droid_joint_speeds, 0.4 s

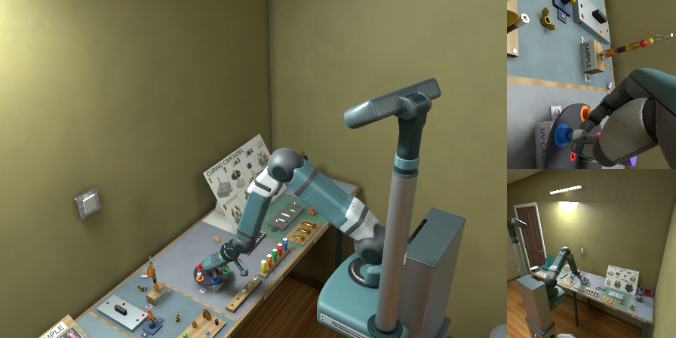R joints -13 47 115 -25 -38, 604 114 88, 28 -32 -91, 74 67 0, 3, tips 15 34 124, 16 58 126, 7 44 65. Torso joints 718. Base. Camera -366 1064 1317, 54 -67 -51, -79 -61 -4

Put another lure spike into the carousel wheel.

[0.00, 0.05, -0.02, -0.03, 0.00, 1.00, 0.000, 0.000, 0.000, 0.000, 0.000, 0.000, 0.000, 0.000, 0.000, 0.000, 0.000, 0.000, 0.000]
